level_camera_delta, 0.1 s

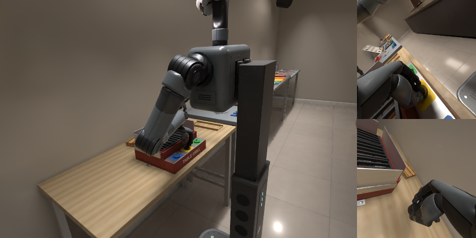R -11 488 1490, 0 100 0, -100 0 2, 21, tips 17 28 123, 25 65 125, 6 66 124, -14 43 57. L 23 553 1093, 0 100 1, -72 0 -69, 18, tips 16 -28 123, 25 -61 124, 6 -63 124, -14 -43 57. Base. Camera 656, -2 33 94, 100 6 0

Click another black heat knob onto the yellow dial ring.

R499501503500500500485t502515496i499490497m500493497r500500499 L499507501499500500485t510447466i497529485m500528485r500500500 B500500500
